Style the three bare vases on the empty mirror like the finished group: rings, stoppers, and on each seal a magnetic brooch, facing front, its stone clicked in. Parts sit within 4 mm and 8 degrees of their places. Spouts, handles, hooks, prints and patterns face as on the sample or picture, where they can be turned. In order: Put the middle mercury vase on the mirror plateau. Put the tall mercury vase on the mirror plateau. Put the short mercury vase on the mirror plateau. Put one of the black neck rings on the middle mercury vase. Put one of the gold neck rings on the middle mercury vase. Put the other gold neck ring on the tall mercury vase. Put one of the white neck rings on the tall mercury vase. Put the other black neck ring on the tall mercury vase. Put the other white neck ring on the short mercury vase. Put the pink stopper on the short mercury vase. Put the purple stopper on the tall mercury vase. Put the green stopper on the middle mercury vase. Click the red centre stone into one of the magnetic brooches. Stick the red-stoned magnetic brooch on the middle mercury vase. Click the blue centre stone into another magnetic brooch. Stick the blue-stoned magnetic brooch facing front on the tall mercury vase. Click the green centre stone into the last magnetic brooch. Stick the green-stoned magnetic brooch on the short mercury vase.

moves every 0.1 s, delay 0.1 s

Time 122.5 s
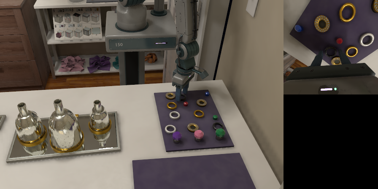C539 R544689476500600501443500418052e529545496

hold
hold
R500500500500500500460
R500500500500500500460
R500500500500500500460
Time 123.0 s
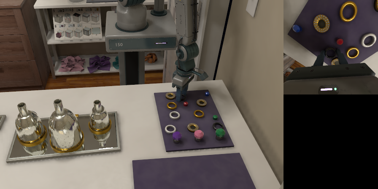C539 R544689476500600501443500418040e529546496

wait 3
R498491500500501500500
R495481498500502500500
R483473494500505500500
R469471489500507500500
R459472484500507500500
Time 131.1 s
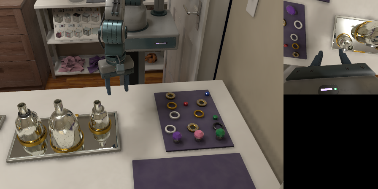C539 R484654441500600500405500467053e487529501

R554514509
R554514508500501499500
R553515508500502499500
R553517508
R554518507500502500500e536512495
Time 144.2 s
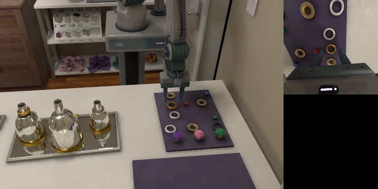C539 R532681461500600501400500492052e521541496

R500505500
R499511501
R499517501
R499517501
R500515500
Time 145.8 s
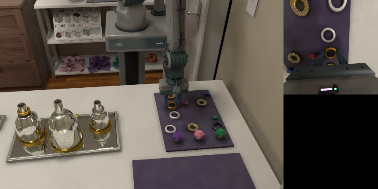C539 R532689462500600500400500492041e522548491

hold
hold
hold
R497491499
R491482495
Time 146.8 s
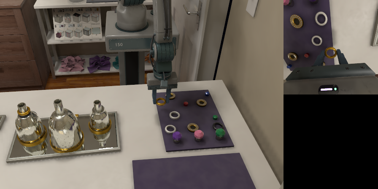C539 R515674452501600501400501491041e508538494

R456472475500498501500
R455473475
R455473475500499500500
R455474475500499500500
R456474475
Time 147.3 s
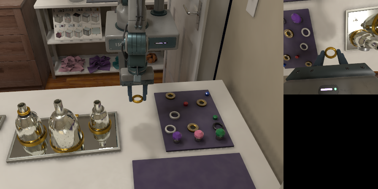C539 R492660439500600501401500488041e493534496

R455474475500499500500
R455474474
R455475474500499500500
R455475474
R455475475500498500500
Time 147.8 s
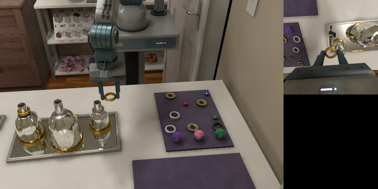C539 R468647426500600501401501487041e481535495

R455476475
R459479477
R465482480499499501500
R474487485
R483492490
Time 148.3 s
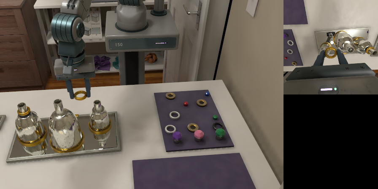C539 R449637415500600501401500484041e472540491

R492496495500500500500
hold
R500500500
hold
hold
R493500501
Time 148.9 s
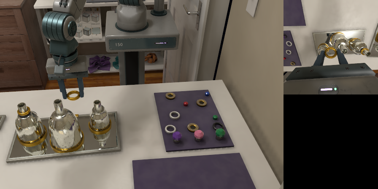C539 R447636413500600501401500484041e471541491

R484500502
R473501503
R468503504
R473508504
R482514502
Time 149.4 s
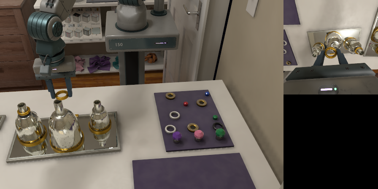C539 R435637415500600501401500484041e465544490

R492518501
R497518500
R499519500
R500521500
R500521500
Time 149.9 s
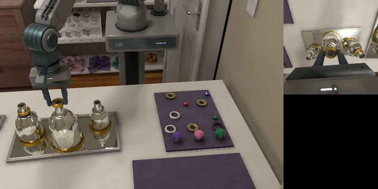C539 R432646415500600501401500484041e463547488

R500520501
R500516501
R500512500
R500506500
hold
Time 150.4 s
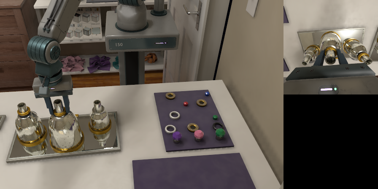C539 R432655415500600501401500484041e462551486

hold
R501501500500500500512
hold
hold
R500499500
hold
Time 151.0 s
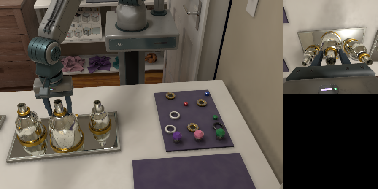C539 R433655415500600501401500484053e462551486

hold
hold
R500491500
R500480500
R500465500
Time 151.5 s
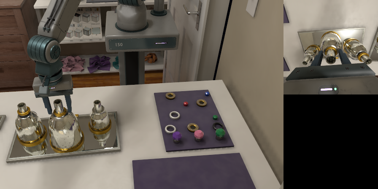C539 R432651415500600500401500484053e462550487

R503456502
R517459505500501500500
R534470509
R547486510501502500500
R551499511
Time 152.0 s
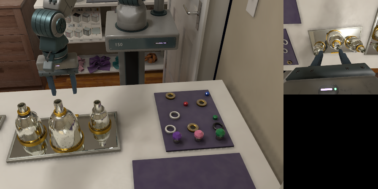C539 R444634418500600500401500486053e470538494

R552509510500502500500
R551513510
R551516509500501500500
R550519508
R549522506500502500500
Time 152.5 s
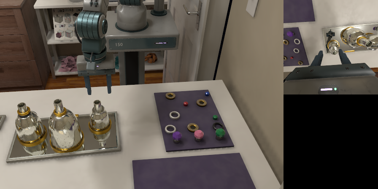C539 R471641423500600501401500488053e483534496

R548524506e526504495
R548525506500501499500
R547526506500501499500
R546528505500502500500
R545530505
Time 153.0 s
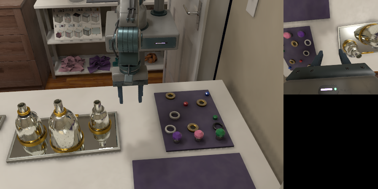C539 R495654426500600500400500491053e495537492

R545531504500501500500
R544531503
R542532503500501499500
R541533503
R536531502500501500500
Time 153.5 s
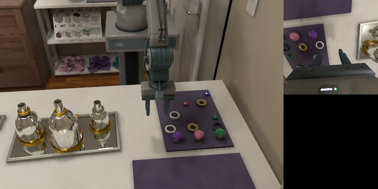C539 R518671428500600501400500493053e508547486

R529528501
R519521500
R511515501
R506507500
hold
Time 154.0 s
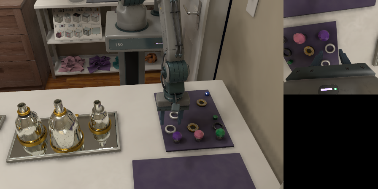C539 R528681428500600501400500493053e515554483

hold
hold
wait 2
R499505500
R499511500500501500500
R500516500
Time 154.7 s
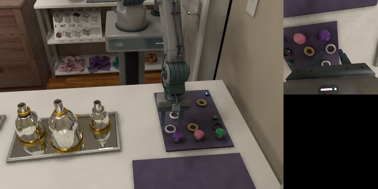C539 R527683428500600501400500494053e515556482

R500517500
R500514500
R500510500
R500505500
hold
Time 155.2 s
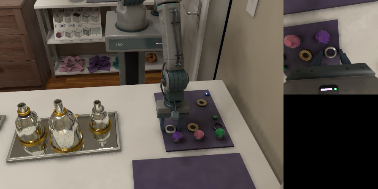C539 R527690428500600501400500494053e516560480

hold
R500500500500500500460
R500500500500500500460
R500500500500500500460
R500500500500500500490
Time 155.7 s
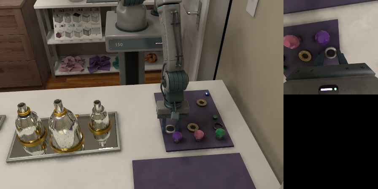C539 R528690428500600501400500494040e516560480

R500500500500500500490
R499500500500500500490
hold
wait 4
R497491500
R491482498500499500500
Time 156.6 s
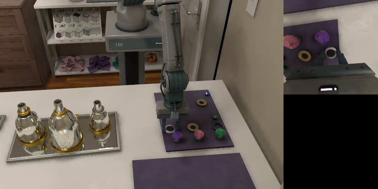C539 R527689428500600501400500494040e515559481

R477474496
R464472494500499500500
R456469492500499500500
R453468491500498500500
R453469491
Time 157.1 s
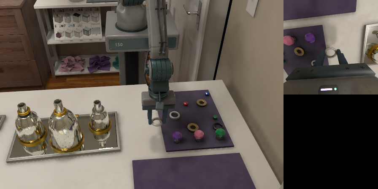C539 R509674425500600500400500492040e503549484

R453470492501499500500
R453470492501499500500
R452469491500498500500
R452469491
R452471491500498500500
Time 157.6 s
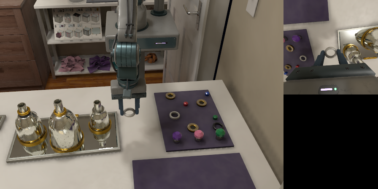C539 R485658420500600501401500489040e488542488

R452471491
R452471492500499500500
R452471492500498500500
R453472491
R456476492500498501500
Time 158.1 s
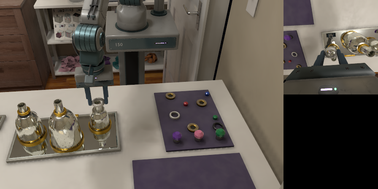C539 R460643416501600501401501486040e476540491

R462480493
R472485495500499500500
R482490497500499500500
R491495498
hold
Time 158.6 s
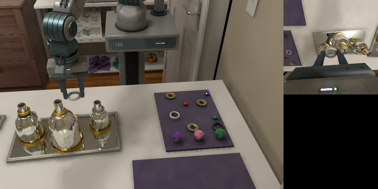C539 R447636413500600501401500484040e470541491

R500500500
hold
hold
R493500501
R485501502
R474501504
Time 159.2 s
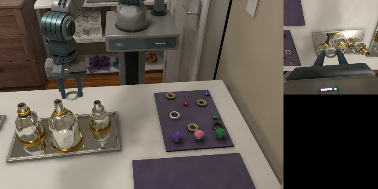C539 R444636414500600501401500484040e469542491

R469502504
R473508503
R482515502
R491519501
R497520501
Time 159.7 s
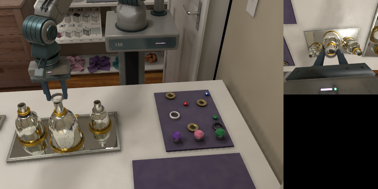C539 R432641415500600501401500484040e463546490

R500522501
R500524501
R500520500
R500514501
R500507501
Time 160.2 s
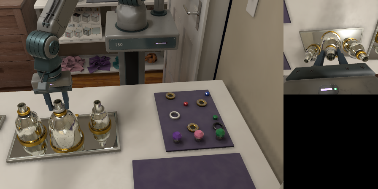C539 R432651415500600501401500484040e462550487

hold
hold
R500501500500500500513
hold
hold
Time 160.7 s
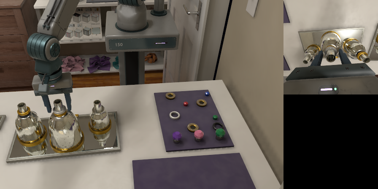C539 R432652416500600501401500484053e462550487

hold
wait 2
R500490500
R501479500
R507467502
R515463504
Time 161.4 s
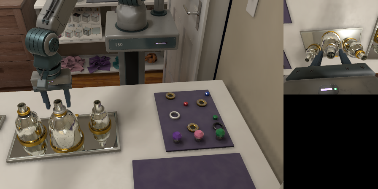C539 R433645416500600500401500484053e463546489

R531469506
R545481508
R554492509
R555497508
R555501508
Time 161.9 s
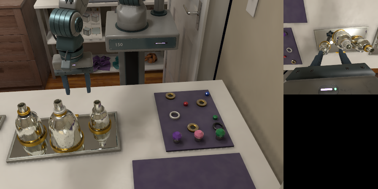C539 R456635419500600500401500484053e475536495

R555503508500501500500
R555506508
R554508507
R554511507
R554512507
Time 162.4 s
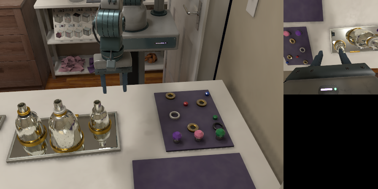C539 R484639423499600500401499485053e488532498

R554514507
R553515506
R552517506
R552518506500501499500
R552520505
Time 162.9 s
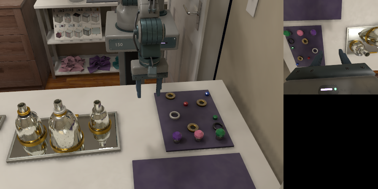C539 R509646426499600500401499485053e498534496

R551521505
R550522505
R550523505
R550524504
R549525504
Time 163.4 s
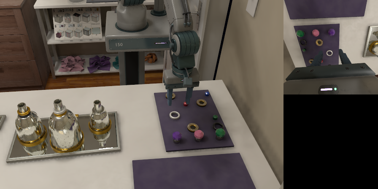C539 R538659429500600500401500486053e515543492

R548526504
R548527504
R548528504
R546528503
R541526503500501500500
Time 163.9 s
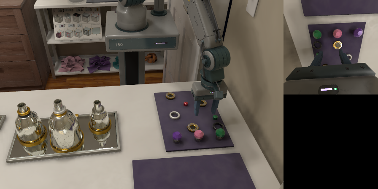C539 R560672431500600500401500486053e527553490

R534523502
R525517502
R517511501
R508505500
hold
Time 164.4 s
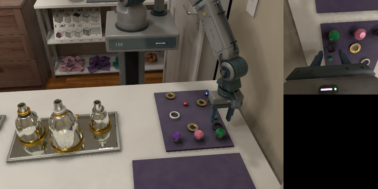C539 R574681431499600500401499487053e538566488

hold
hold
hold
R499505500
R499511500
R499516499
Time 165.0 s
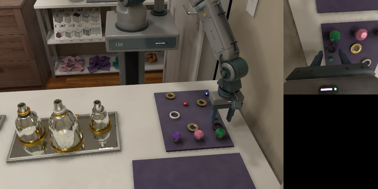C539 R574683432500600500401500487053e538567488

R499517499
R498515500
R499510500
R500505500
hold
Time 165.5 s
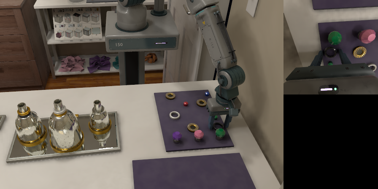C539 R574690431499600500401500487053e539571486

hold
R500500500500500500460
R500500500500500500460
R500500500500500500460
hold
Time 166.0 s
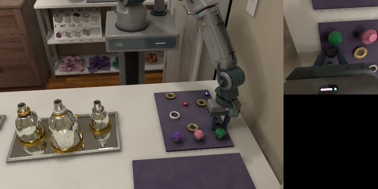C539 R574690431500600500401500487040e539571486

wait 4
R497492500
R491484500
R476477499
R461477498
R453476497
R451476497501499500500
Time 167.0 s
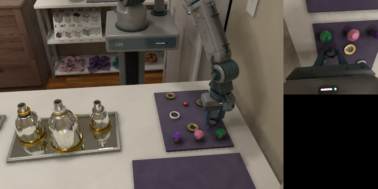C539 R563681431500600500401500487040e530559487

R450476496
R449477495
R449478495
R450478495
R450479494
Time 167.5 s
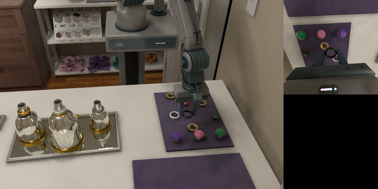C539 R537669429500600501401500486040e514547488

R449479494
R449480494
R449479493
R450480493
R449480492500499500500
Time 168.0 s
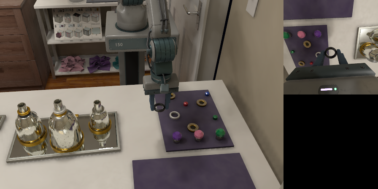C539 R510658425500600501401500486040e498540491

R449481492
R449481492
R450482491
R449482491
R449483491
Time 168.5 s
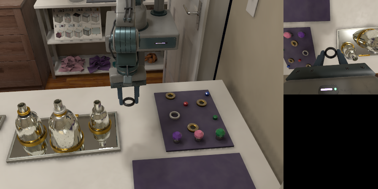C539 R484648421500600501401501485040e485537492

R449482490
R449483489
R450484490
R455486491
R461488492
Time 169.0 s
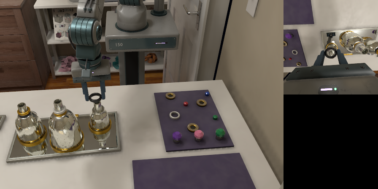C539 R458639416501600501401501485040e473539492

R472492493500499500500
R481494495
R491497498
R497499500
hold
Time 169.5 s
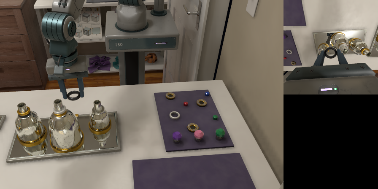C539 R447636413501600501401501484040e469542491

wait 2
R493500501
R485500502
R474501503499500500500
R468502503
R472508503
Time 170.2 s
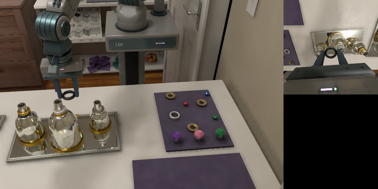C539 R439636414501600500401501484040e464543491

R481514502
R492518501
R497517501500500501500
R500518501
R500519500
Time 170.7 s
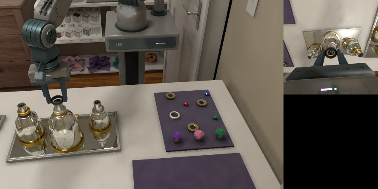C539 R432644415500600500401500484040e461547489

R500516500
R500511501
R500505501
R500502500
hold
